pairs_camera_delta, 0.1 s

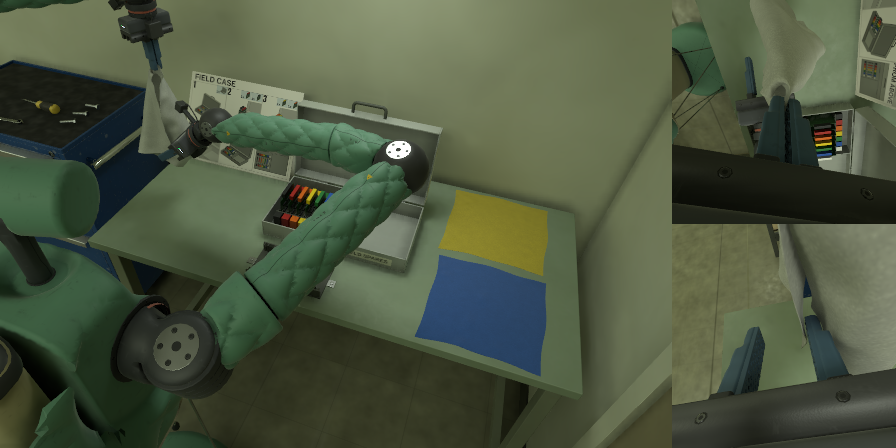R -466 -200 1283, -80 24 56, 30 -64 71, 38. L -455 -403 1164, -3 74 68, 66 -49 56, 2. Base. Camera 1835, 3 -73 -68

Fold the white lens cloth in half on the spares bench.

R: position x=+1 y=-2 z=+3 grip=-38 | L: position x=+0 y=+0 z=+0 rotation rx=+0.0 ry=-0.1 rz=+0.0 grip=+2 | base forward=+0 left=+0 turn_left=+0.0
